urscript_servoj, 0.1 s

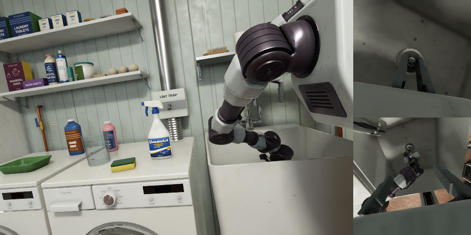R joints 138 -13 -139 85 -30 50 -164, 510 60 493, 0 0 -100, 0 -100 0, 104. L joints 52 19 -96 85 -42 -64 141, 530 78 83, 55 9 -83, 17 -99 0, 20. Torso joints 684. Camera -364 356 562, 98 15 -10, 13 -98 -13
servoj([2.4018, -0.2330, -2.4268, 1.4830, -0.5166, 0.8776, -2.8680]) # right
rq_move(0) # right
servoj([0.9135, 0.3251, -1.6784, 1.4838, -0.7282, -1.1161, 2.4656]) # left
rq_move(207) # left
set_torso([0.684])

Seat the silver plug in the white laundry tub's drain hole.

servoj([0.9147, 0.3210, -1.7024, 1.4676, -0.6943, -1.1044, 2.4537]) # left
rq_move(255) # left
